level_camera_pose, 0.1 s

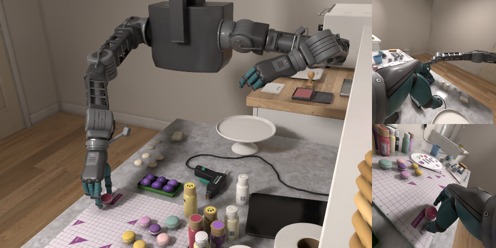R -256 613 818, 9 100 -3, -16 -1 -99, 33, tips 15 14 124, 15 80 125, 6 44 74, -10 40 66. L 181 343 992, -44 72 54, 84 12 53, 32, tips 15 -14 124, 15 -79 126, 6 -44 74, -10 -40 66. Base. Camera 637, -1 43 90, 100 3 0
R436653455509600497484499401033t500500500i500500500m500500500r500500500 L545586498456572554584512553032t500500500i500500500m500500500r500500500 B500500500

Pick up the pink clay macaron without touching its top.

Rt499500500r500499500 Li500500499
